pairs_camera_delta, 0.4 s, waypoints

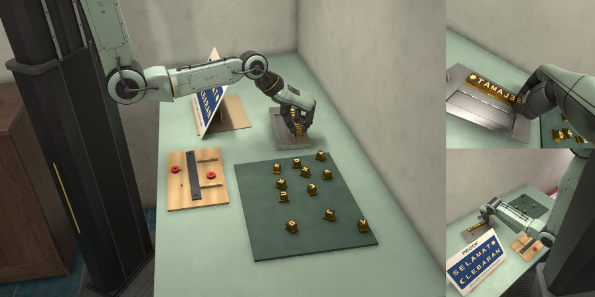R 230 -64 1330, 11 80 59, 99 -6 -11, 5, tips 20 40 148, 21 73 150, 8 54 76, -14 52 68. Base. Camera 757, -8 -82 -56

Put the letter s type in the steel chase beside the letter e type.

position x=+1 y=+2 z=+2 rotation rx=-2.0 ry=-0.9 rz=+1.6 grip=-5 thumb thumb_x=+2 thumb_y=+10 thumb_z=-3 index index_x=+1 index_y=-9 index_z=-3 middle middle_x=+0 middle_y=-1 middle_z=+0 ring ring_x=+0 ring_y=+0 ring_z=+0 | base forward=+0 left=+0 turn_left=+0.0
